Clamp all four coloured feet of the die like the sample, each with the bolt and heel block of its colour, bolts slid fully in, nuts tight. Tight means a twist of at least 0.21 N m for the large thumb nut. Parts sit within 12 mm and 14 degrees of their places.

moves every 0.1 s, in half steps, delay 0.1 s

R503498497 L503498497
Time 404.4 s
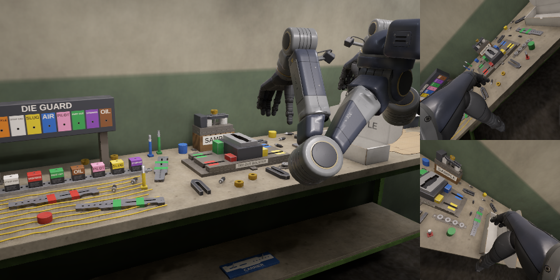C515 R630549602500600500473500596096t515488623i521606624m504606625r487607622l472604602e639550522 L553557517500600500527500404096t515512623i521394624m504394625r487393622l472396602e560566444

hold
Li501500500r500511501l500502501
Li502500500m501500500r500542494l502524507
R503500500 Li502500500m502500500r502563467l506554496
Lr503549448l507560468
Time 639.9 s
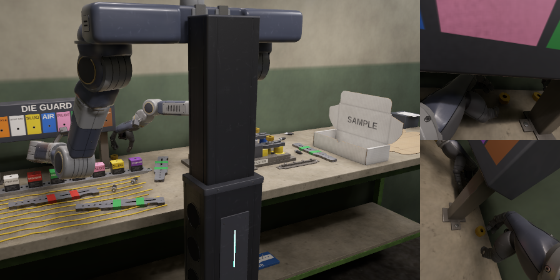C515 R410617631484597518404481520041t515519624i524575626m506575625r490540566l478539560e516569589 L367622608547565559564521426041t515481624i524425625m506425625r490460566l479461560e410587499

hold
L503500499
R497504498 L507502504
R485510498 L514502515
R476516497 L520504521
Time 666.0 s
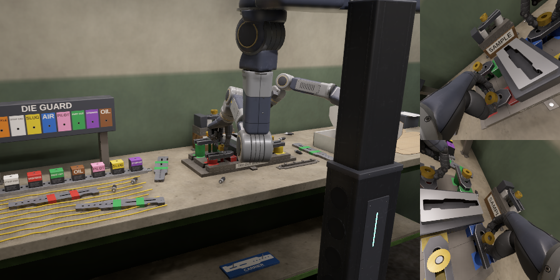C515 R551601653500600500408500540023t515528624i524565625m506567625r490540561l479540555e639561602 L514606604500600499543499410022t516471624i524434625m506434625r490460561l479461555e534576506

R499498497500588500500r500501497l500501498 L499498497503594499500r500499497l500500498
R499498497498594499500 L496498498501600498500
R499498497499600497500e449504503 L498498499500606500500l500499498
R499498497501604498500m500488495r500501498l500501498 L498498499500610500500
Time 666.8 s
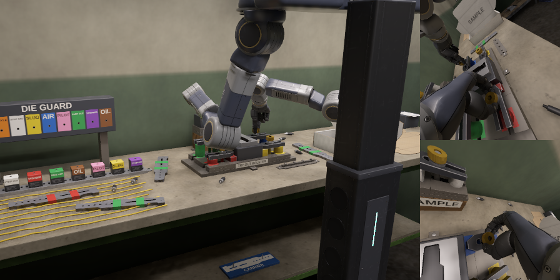C515 R551601653499600500530500595023t515528624i524565625m507567625r490542556l478541551e618564598 L513606604500600500411500454022t516472624i524435625m506434625r490459557l478459552e512572522

R502498496498606499500 L503498499500610500500
R501496498500606500500 L503498499500610500500r499498499
R501496498500596500500 L503498499500602500500
R500496496500560500500 L503498499500564500500
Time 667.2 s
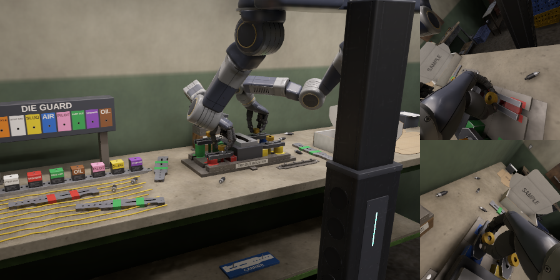C515 R550601653500600500588500547023t515528624i524565625m507566625r490542556l478541551e598554602 L513606604500600500406500533022t515472624i524435625m506434625r490457556l478459551e499560539

L503496499500524500500
hold
hold
Rt501515496i498494498m499491497 Lt499485496i499506499m500509497
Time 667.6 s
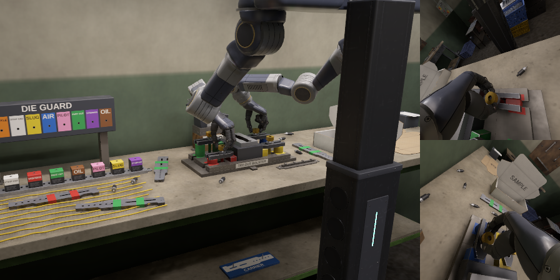C515 R550601653500600500595500531023t516528624i524565625m507566625r490542556l478541551e591549603 L513606604500600500414500551022t515472624i524435625m506434625r490457556l478459551e498555546

Rt500505499i499498499m500497499 Lt499495499i500502500m500503499
Rt500499500i500501500m500501500 Lt500501500i500499500m500499500
R504498497500494500500t500498500i501502500m500502500 L501498498500492500500t500502500i500498500m500498500
R504498497500458500500t500497500i500503500m500503500 L501500498499454502500t500503500i500497500m500497500
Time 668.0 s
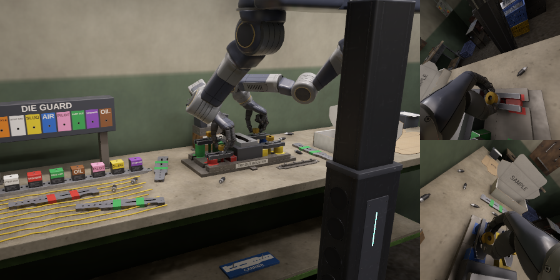C515 R550601653500600500595500531026t516526624i524567625m506568626r490542556l478541551e591549603 L513606604500600500413500550026t516473624i524433625m506432626r490457556l478459551e498555546

R504500497500418500500t500496500i500504500m500504500 L502500496499414502500t500504500i500496500m500496500
R504500497500400500500t500495500i500505500m500505500r500500503l500500503e590554493 L503498495500394500500t500505500i500495500m500496500r500502504l500501502
R505498496500396500500i500504500m500503500r500499503l500499503 L503498495500392500500i499496500r500501503l501502505
R505498496500396500500r500498507l501498506 L502500496500392500500r500502507l500501504
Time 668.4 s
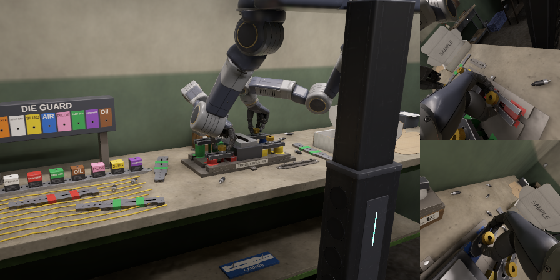C515 R551601653500600500561500579036t516522624i524572625m506573626r490542557l478541552e604558602 L513606604500600500401500489035t516478624i524428625m506427626r490458558l478459552e502564534

R501498498500396500500r500499504l500499503 L503500499500392500500r500501504
R501500498500396500500t499500500r500500504l500500503e583526476 L503500499500390500500r500500504l500500502
R503500499500396500500r500500502l500500502 L503500499499390502500r500500502
R503498499499396502500r500500502 L504498497499392502500r500500502l501500502
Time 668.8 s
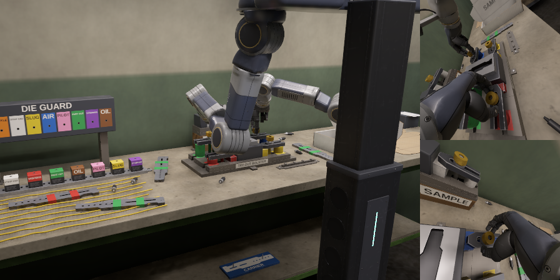C515 R551601653501600500487501599038t515521624i524573625m506573626r490541563l478540557e623566597 L513606604501600500440500420037t515479624i523427625m506427626r490459563l478460556e518574517

R503498499499398502500r500500502l501500501e556498500 L504498497500394500500r500500502l501500502
R503500499502404501500l501500501 L503500499500400500500r500500502
R504500502500410500500 L503500499499406502500r500501501
R501500503500414500500r500499501 L503500499499410502500l500501501
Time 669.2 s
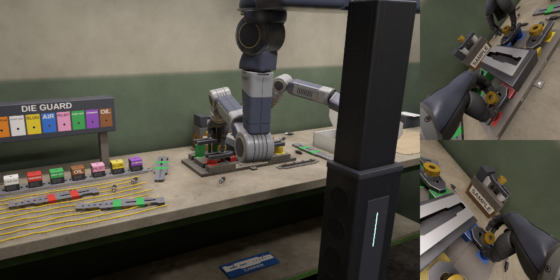C515 R551601652501600500424500565038t515521624i524573625m506573626r490541565l479540559e635566596 L514606603501600500514500401037t515479624i523427625m506427626r490459566l479460559e534577507

R501498503499414502500l500499501 L503500499499410502500
R502498501497412501500 L502500501499408502500
R503498499498410499500 L502500501499404502500
R500498500500406500500 L500500500502400501500e444488581
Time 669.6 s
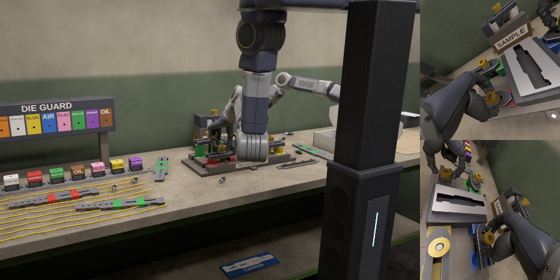C515 R551601653501600500401500513038t515521624i524573625m506573626r490540566l478539560e638559606 L514606604501600500567499425037t515479624i523427625m506427626r490460566l478461559e532577508

R498498499500400500500 L498498499502396501500
R498496499499404502500 L496498498499400502500
R498496499499440502500 L501498498498436499500
R499496497 L501496498498476499500
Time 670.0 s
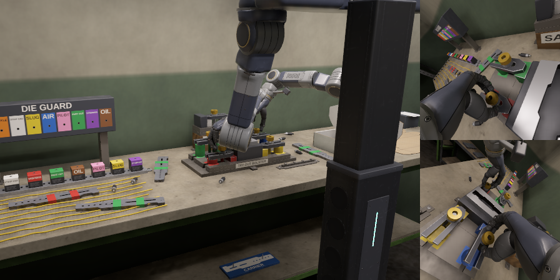C515 R551601654500600500420500441038t515521624i524573625m506573626r490540566l478539560e626546619 L514606604499600501600501497037t515479624i523427625m506427626r490460566l478461559e522573526

hold
R503496495502500501500 L503498495
hold
hold
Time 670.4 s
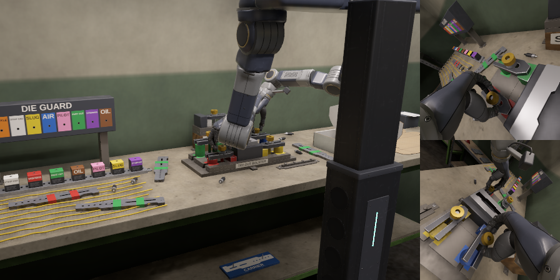C515 R551600653500600500422500438038t515521624i524573625m506573626r490540566l478539560e624544620 L514605604500600500600500501037t515479624i523427625m506427626r490460566l478461559e522572530

hold
hold
Rt500505500i499496500m500494500 L499500497500498500500t500496500i500505500m500506499
R502500496500498500500
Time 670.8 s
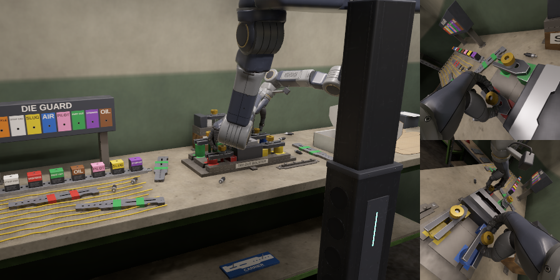C515 R551601654500600500422500438037t515521624i524573625m506573626r490540566l478539560e624544620 L514606604500600500600500501037t515479624i523427625m506427626r490460566l478461559e522572530

Rt500505500i500496500m500494499 Lt499496500i500505500m500506500
Rt500504500i500496500m500494499 Lt499496500i500505500m500505500
Rt500504500i500496500m500499500 Li500505500m500505500
R499498497500508500500t500499500i500496500 L500500500500508500500t500501500i500505500m501500500
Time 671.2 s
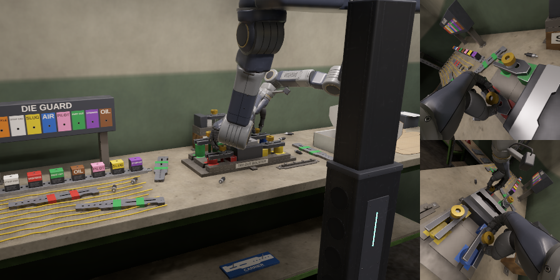C515 R551601654500600500422500437026t515526625i524568625m507567625r490540566l478539560e624544620 L514606604500600500600500502026t515475624i524433626m506434626r490460566l478461559e522572530

R502500496501544498500t500504499i500499500m500497499 L501500498500546500500t501493498i500503499m500503498
R504500497501582498500t501513497i499496499m500493498r500501498l501501498e571550460 L500500496501586498500t502484496i499505498m500506497r500500497l501499498
R503498495500598500500t502521494i499493498m499491497r500500497 L501500494501602498500t502477493i499508497m499510496l501499497
R501496494499596502500t503516496i499493498m499492497r500500497l501501497 L502498496502602501500t501479494i499509497r500500497
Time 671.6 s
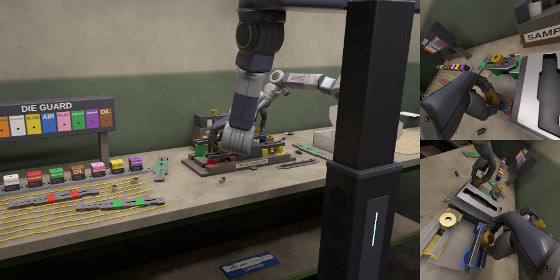C515 R551601654501600500407501464025t514526624i524567625m507566625r490540566l479539559e632550616 L514606604501600500595499470024t516474624i524435625m506435625r490460565l478461559e524575521

R497496496499592502500t503517495m499491496r500500497 L501498498502598501500i498511497r500500497l501500498
R496498498500590500500t503519494i498491497m500490496r500500497l500500498 L499498497502594501500i498511497m500510497l501499498
R499496497500588500500t503521494i498490497m500489496r500500497l500500498 L499498497502592501500r500500497l500500498
R500496496502586501500r500500497l500500498 L497498496501592498500l500500498
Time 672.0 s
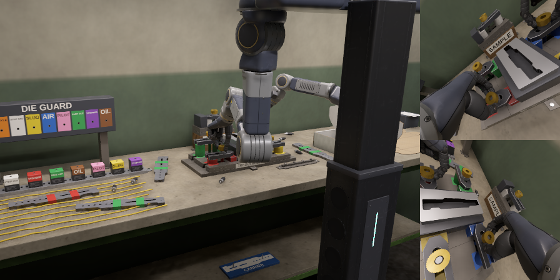C515 R551601653500600499408501540024t514528624i524567625m506566625r490540561l479540556e639561603 L514606604500600499543500410023t516473624i523434625m506435625r490460561l479460555e534577506

R499498497500588500500r500501497l500501498 L497498496501592498500t500480494m500510496r500499497l500500498
R497498496501594498500r500501497l500501498e458514485 L499500497501598498500
R497498496501600498500 L498500499500606500500r500499498l500499498
R498498499501604498500r500501498l500501498 L498498499500610500500
